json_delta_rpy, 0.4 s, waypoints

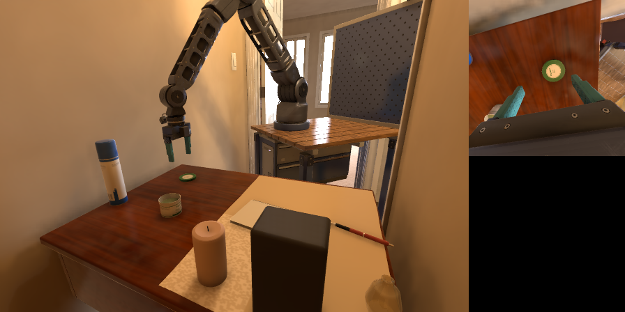R 796 149 109, 0 0 -100, -71 -71 0, 94. Camera 855 1004 361, -30 -90 -31, -94 33 -5

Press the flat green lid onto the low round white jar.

{"arm": {"position": {"x": -19.1, "y": -8.0, "z": -64.4}, "rotation": {"roll": 0.2, "pitch": 0.2, "yaw": -0.1}}}
